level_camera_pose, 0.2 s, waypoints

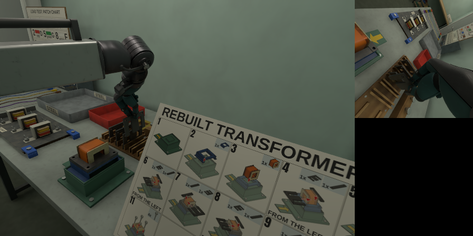R -131 262 562, 33 92 20, -83 18 53, 0, tips 15 40 122, 24 55 121, 7 56 122, -8 29 69, -17 30 60. Base. Camera 402, 3 42 91, 100 -8 0
R467566390533592520417518553000t500500500i500500500m500500500r500500500l500500500 B500500500

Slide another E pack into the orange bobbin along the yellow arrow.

R459563390556583505426547547000t502514494i499494498m499493497r500499497l500500499
